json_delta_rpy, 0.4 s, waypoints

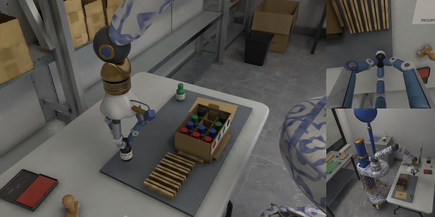R 527 268 676, 1 1 -100, 42 91 1, 15, tips 0 -16 145, 13 8 144, -13 7 145. Base. Camera 90 579 1147, 56 -59 -59, -73 -68 -3

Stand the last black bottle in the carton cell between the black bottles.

{"arm": {"position": {"x": -41.0, "y": -141.8, "z": 49.9}, "rotation": {"roll": -0.3, "pitch": 0.5, "yaw": -11.3}, "grip": 0.00, "thumb": {"thumb_x": 0.0, "thumb_y": 6.7, "thumb_z": -2.9}, "index": {"index_x": -9.3, "index_y": -5.1, "index_z": -4.7}, "middle": {"middle_x": 9.3, "middle_y": -5.0, "middle_z": -4.7}}, "base": {"forward": -0.1, "left": 0.0, "turn_left": 0.0}}
